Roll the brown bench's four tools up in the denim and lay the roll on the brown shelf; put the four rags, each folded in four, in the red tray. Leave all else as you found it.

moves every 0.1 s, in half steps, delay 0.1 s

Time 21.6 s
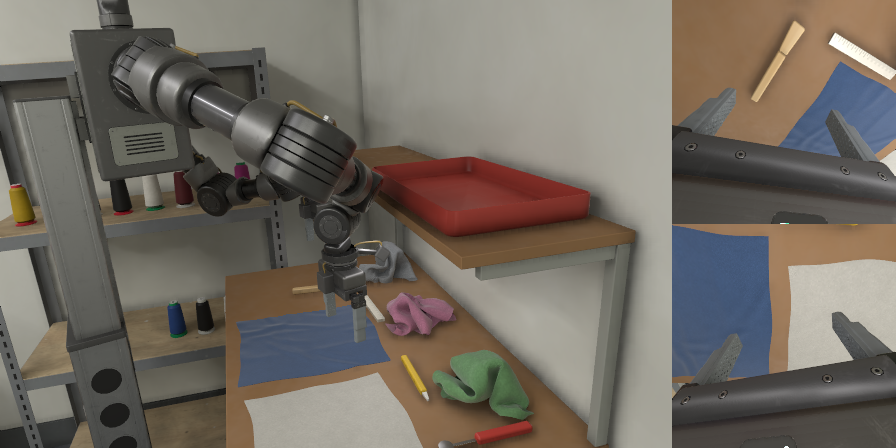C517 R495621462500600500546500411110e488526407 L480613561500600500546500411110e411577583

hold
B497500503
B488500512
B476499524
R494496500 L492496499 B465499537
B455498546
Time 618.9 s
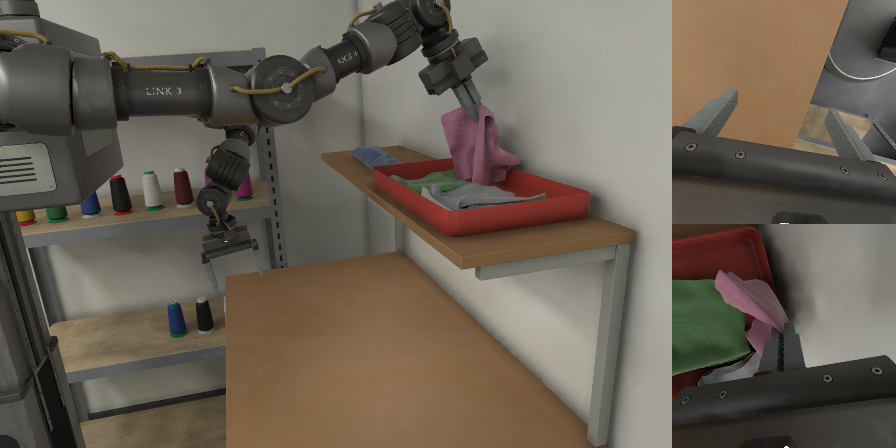C517 R564525483549586511584450518003e474507443 L430620526514599503403514479106e437525577

R463506491
R467508491
R466508493500500500500
R468508494500500498500
R468508494
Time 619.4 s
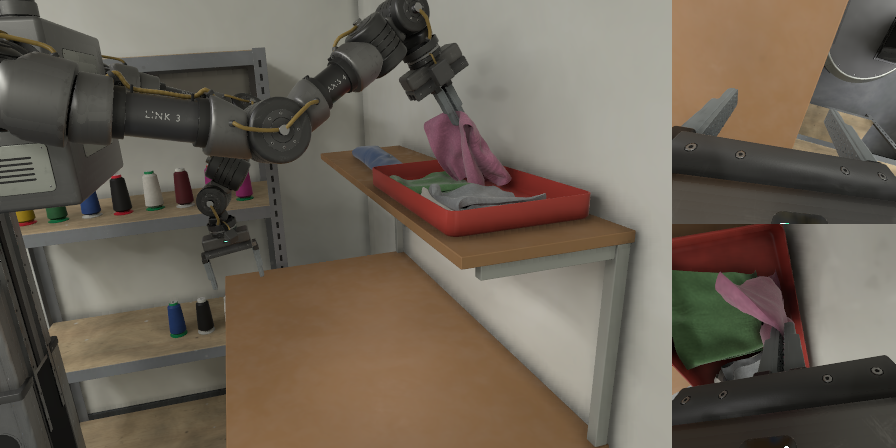C517 R555527481550586511584449518003e472521441 L430620526514599503403514479106e437525577

R468510494
R468514494500500498500
R470518494
R471518492
R473518492502500498500
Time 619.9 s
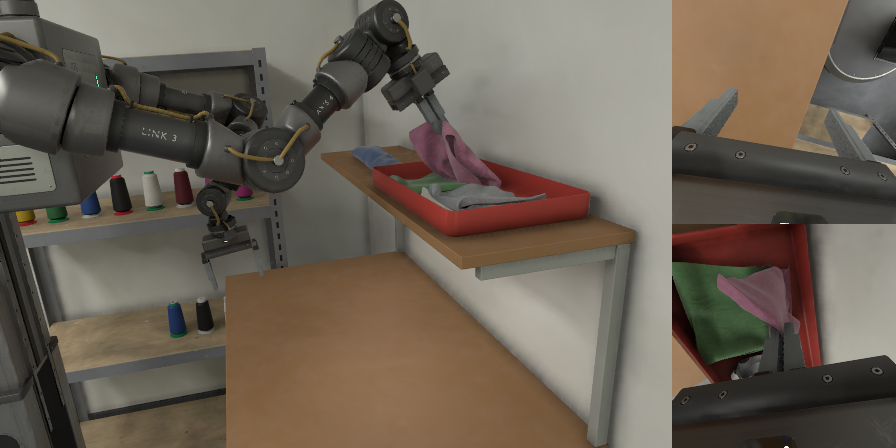C517 R547531479551585511583447518003e469532439 L430620526514599503403514479106e437525577

R472520494
R472522494500500498500
R474522494500500496500
R476524494500500496500
R478524494
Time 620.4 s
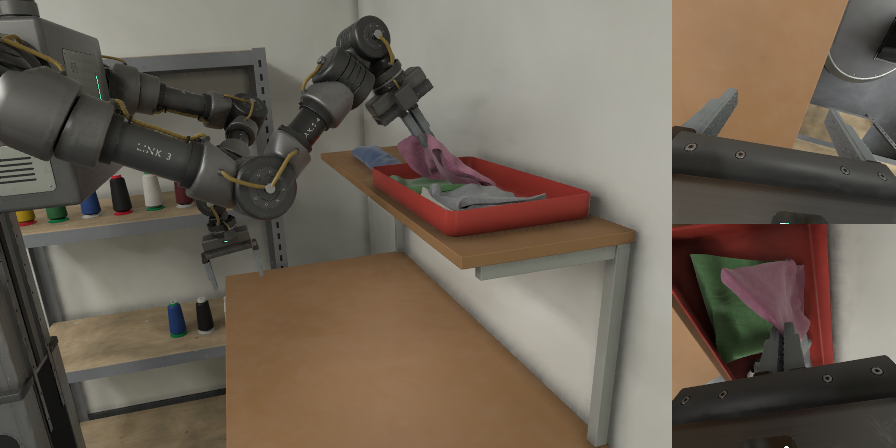C517 R540536477554583512582445518003e465542437 L430620526514599503403514479106e437525577

R478526496
R480526496
R484522497
R490518497
hold
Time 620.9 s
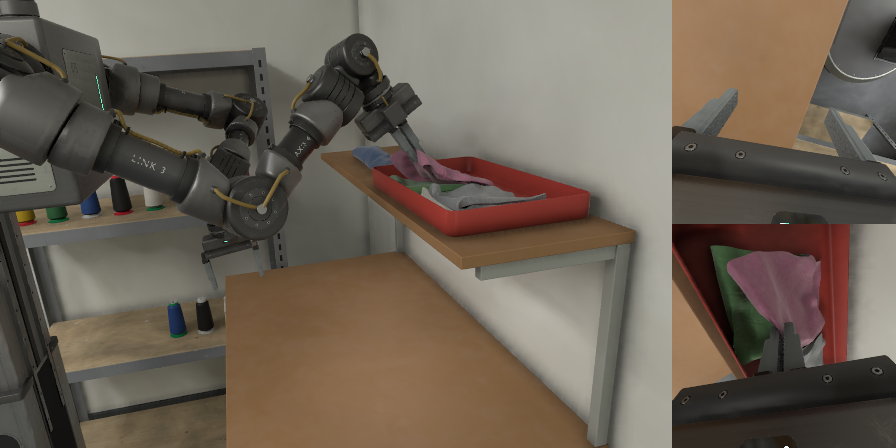C517 R535542477554583512581445518003e461549435 L430620526514599503403514479106e437525577

hold
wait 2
R498500500
R498504500
R496508500500500502500
R496512500500500504500
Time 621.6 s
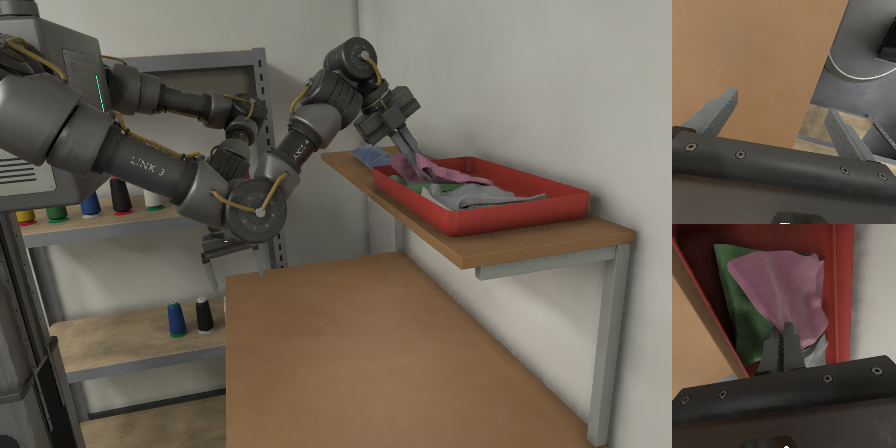C517 R535544476554583512581445518003e460550434 L430620526514599503403514479106e437525577

R496512500
R496512500498498504500
R496510500
R498510500500500504500
R498512500
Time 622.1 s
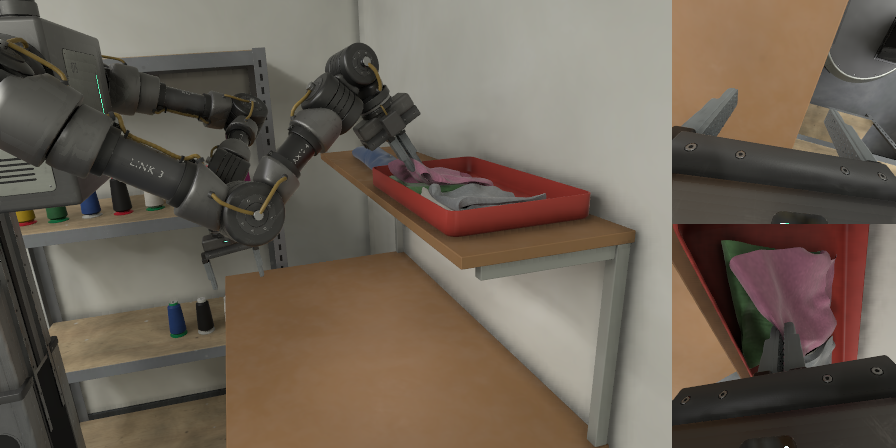C517 R534547476551585511583448519003e459551435 L430620526514599503403514479106e437525577

R498512500500500504500
R498512498
R498510498500500504500
R498512500
R498512502498500502500
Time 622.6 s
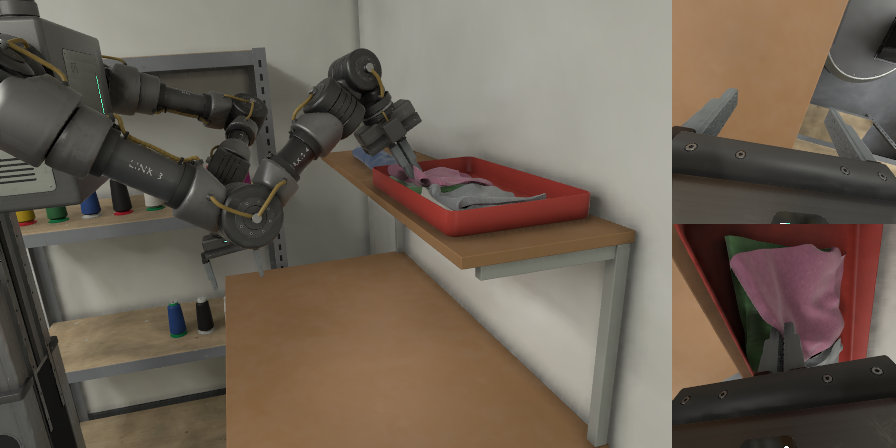C517 R533550476548587511585450519003e459552435 L430620526514599503403514479106e437525577

R498510500
hold
hold
R500498500502500500509
R498496500502500502500
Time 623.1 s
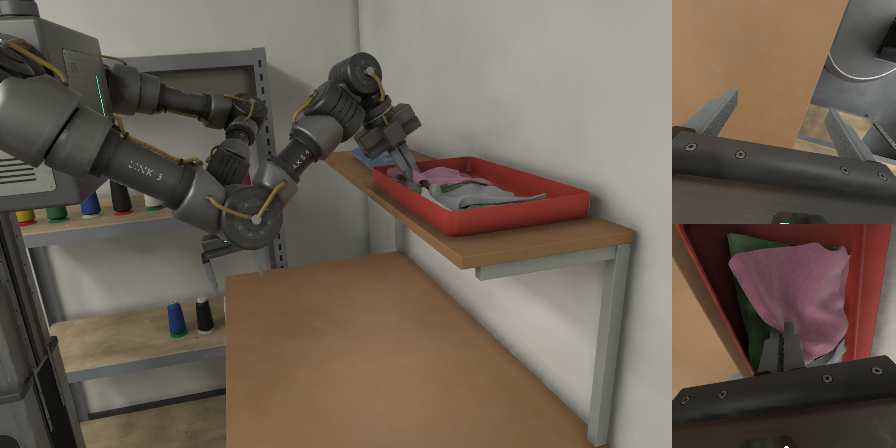C517 R533551476548587510585451519003e458553435 L430620526514599503403514479106e437525577

R496494500500500502510
R488490497
R480486494
R478484494502502498500
R480480496502502496500
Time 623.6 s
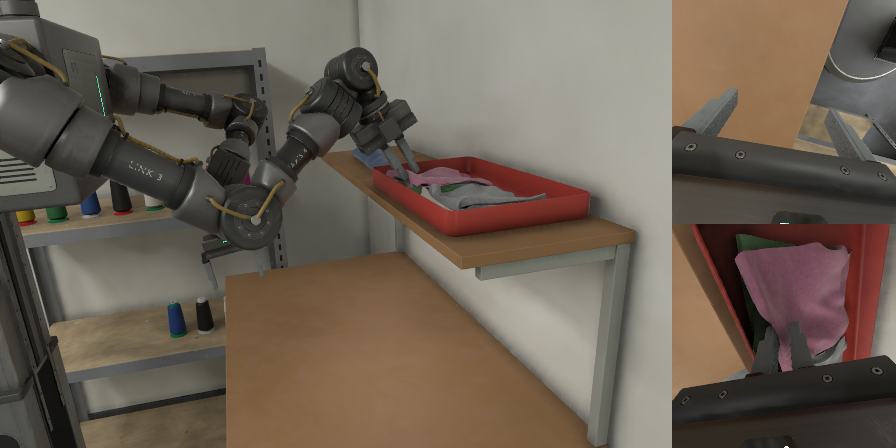C517 R530549476547587511585451519015e458553435 L430620526514599503403514479106e437525577

R484478497500500494500e501504490
R486476497501498492500e503504488
R488476497503500492500
R488476495503500492503
R486474495501500490500
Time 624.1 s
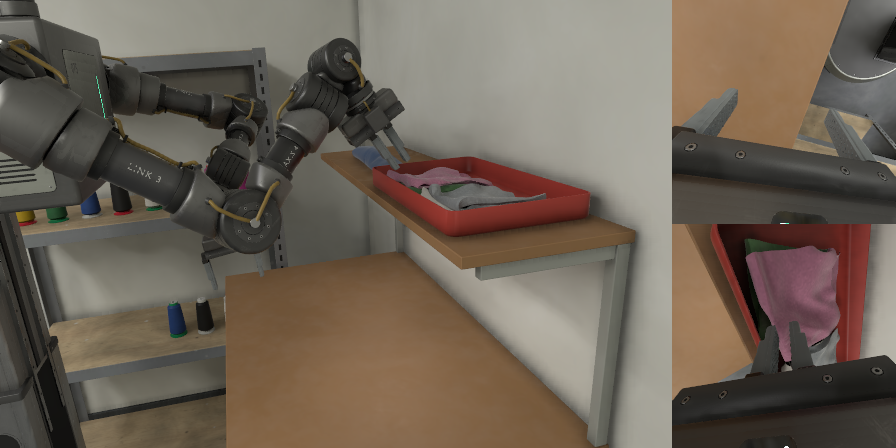C517 R527544475552584512583446518015e458554434 L430620526514599503403514479106e437525577

R484476497501500488507
R484478497503500488500
R484478495503500488507
R485480493503500488500
R485480491503500488504
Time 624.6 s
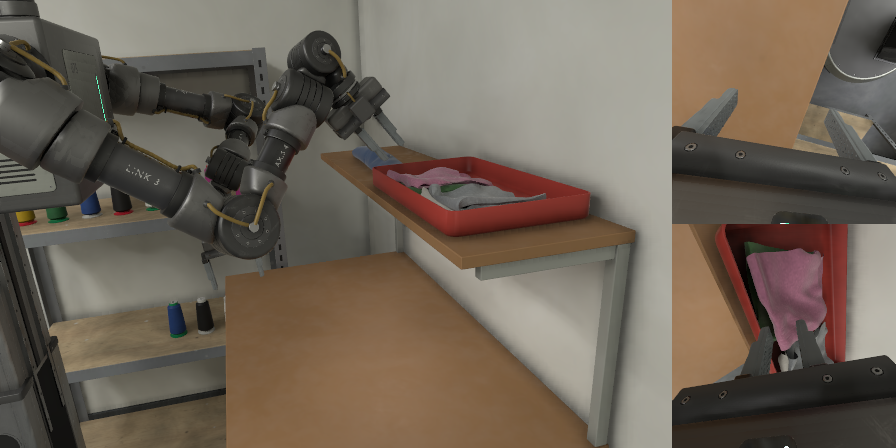C517 R522537474561578514576437517029e458556431 L430620526514599503403514479106e437525577

R487484493503500490500
R490490495502500494500
R494496498500500496500
hold
hold
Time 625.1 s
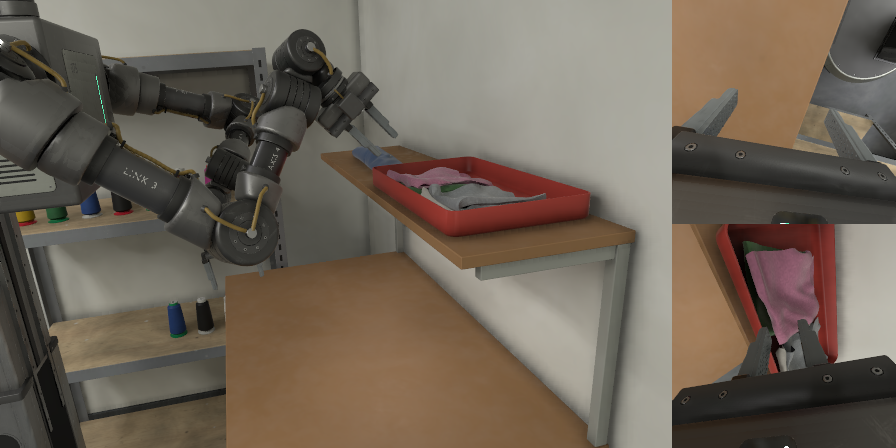C517 R520534472567573515571432516033e457558428 L430620526514599503403514479106e437525577

hold
hold
R492494495502500494509
R481492488503500488525
R469490482503500482500
R461490479504500478521
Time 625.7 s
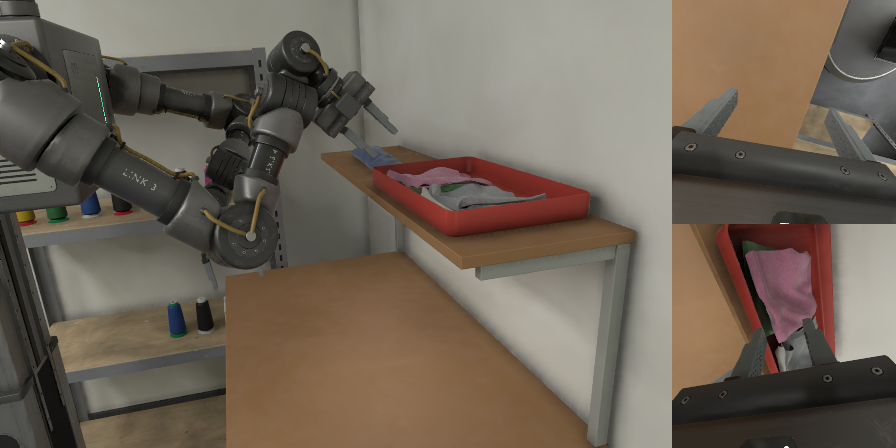C517 R518533471570570516569429515052e457559426 L430620526514599503403514479106e437525577

R458492475506500476500
R460496475506500478514
R460500477505500482500
R460502477503500484513
R460508477503500484500
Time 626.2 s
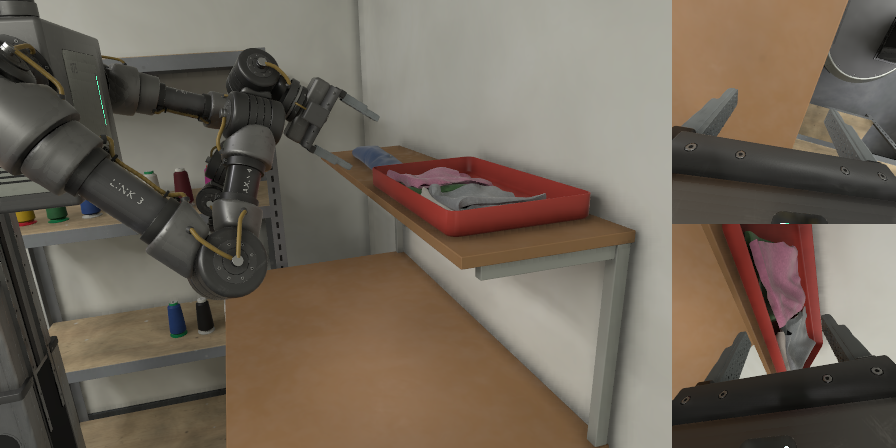C517 R508532465582555518554416511086e454565412 L430620526514599503403514479106e437525577

R462510477503500484500
R475508484e482514475
Re477518514
R500500502500500500506e475520532
R494504500500500498500e481516515
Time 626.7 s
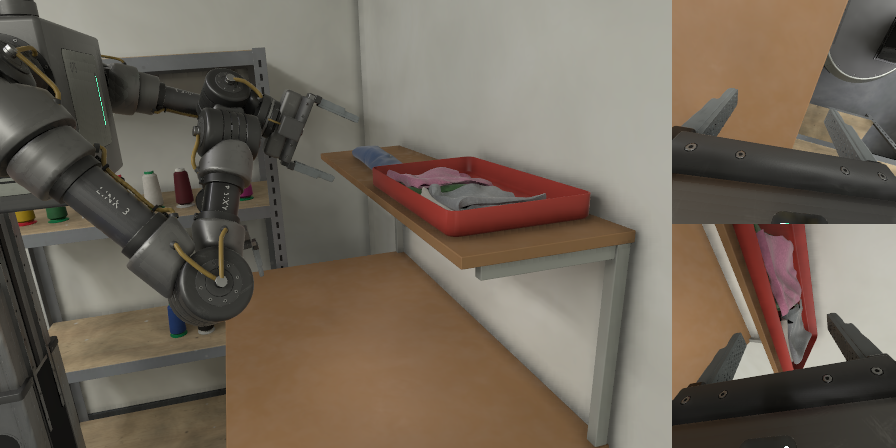C517 R500533460587546519545411509099e450569403 L430620525514599503403514479106e437525577

R486506495500500496500
R489504491
hold
R498500498
hold
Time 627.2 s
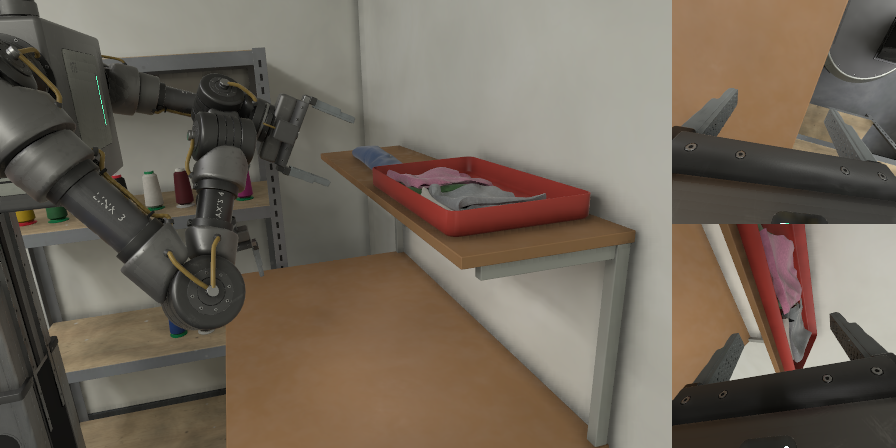C517 R498534459588544519543410509105e447571404 L430620525514599503403514479106e437525577

L500500502
hold
R500500498
hold
hold
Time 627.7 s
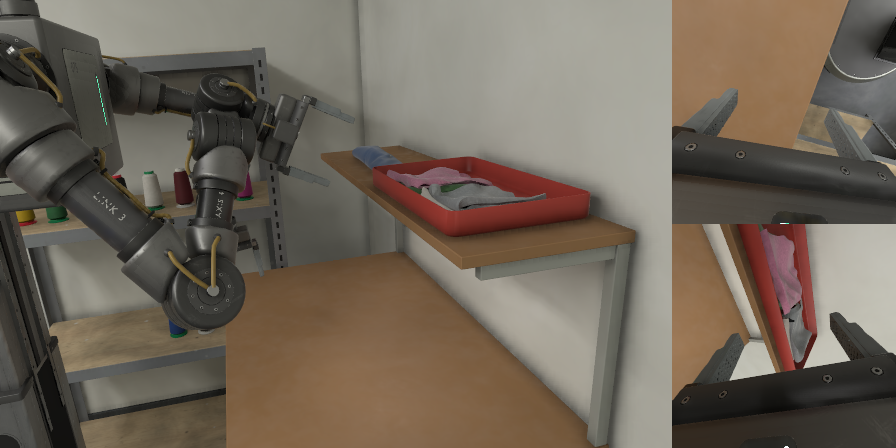C517 R498534460588544519543410509105e447571404 L430620526514599503403514479106e437525577

hold
hold
hold
hold
hold
hold
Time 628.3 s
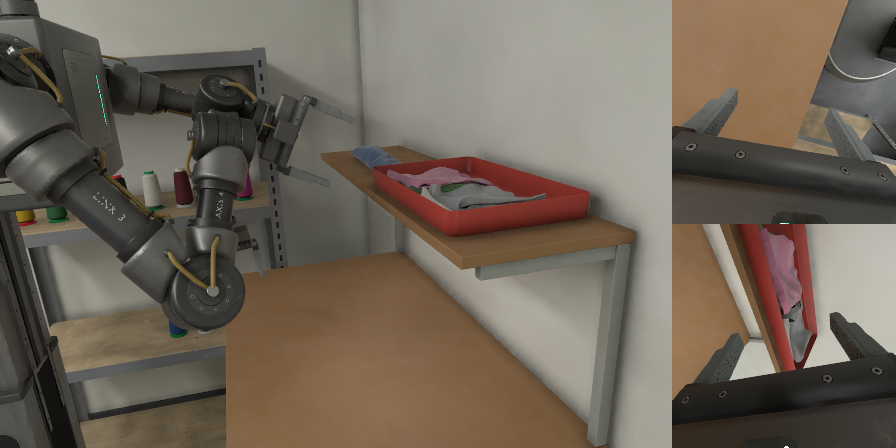C517 R498534460588544519543410509105e447571404 L430620526514599503403514479106e437525577

hold
hold
hold
hold
hold
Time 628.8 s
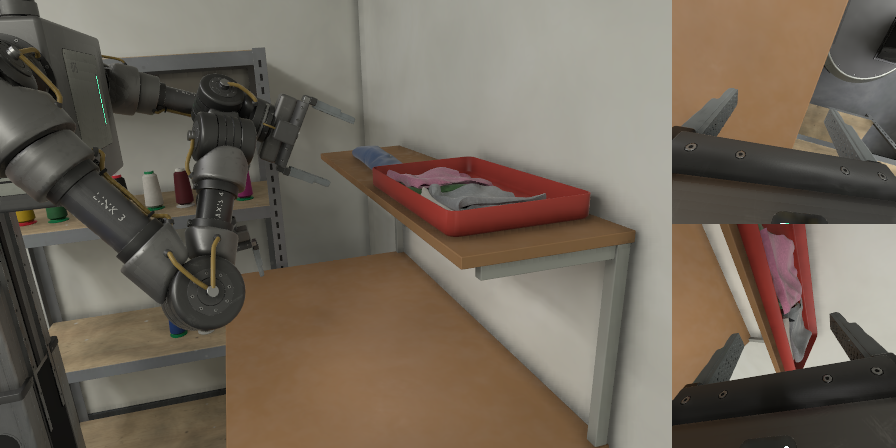C517 R498534460588544519543410509105e447571404 L430620526514599503403514479106e437525577

done
